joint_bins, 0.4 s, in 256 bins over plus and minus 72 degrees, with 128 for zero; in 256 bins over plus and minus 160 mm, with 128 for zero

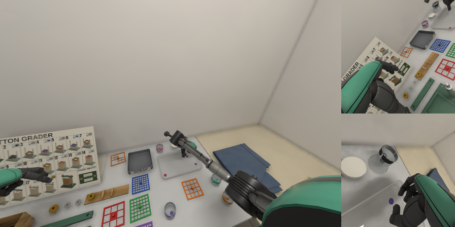R joints 34 25 -30 72 -2 -95 81, 534 -346 28, -12 -5 -99, 38 -93 0, 11, tips 17 28 106, 17 65 108, 6 43 74, -9 41 66, -21 39 60. L joints 114 92 -113 131 81 -53 12, 403 270 251, 1 0 -100, -87 49 -1, 96, tips 15 12 123, 24 -105 124, 6 -106 125, -10 -40 66, -22 -39 60. Torso joints 333. Base. Camera 105 -35 617, 80 -35 -48, -39 -92 2

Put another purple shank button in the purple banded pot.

127 126 127 121 126 134 130 30 128 128 128 128 128 128 128 128 128 128 128 128 128 128 128 128 128 128 128 128 128 128 255 128 128 128 128 128 128 128 128 128 128 128 128 128 128 128 128 128 128 128
